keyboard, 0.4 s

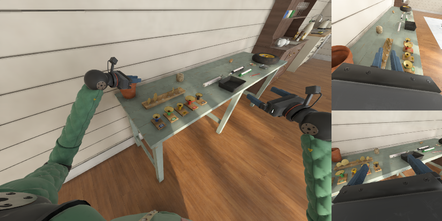R 436 282 427, -20 7 98, 96 -18 21, 110. L -159 287 579, 62 32 72, 72 14 -68, 22. Camera 546, 0 67 74, 100 0 0

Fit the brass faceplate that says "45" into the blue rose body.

R> d1 L> d73 f43 w58 k9 q9 j2
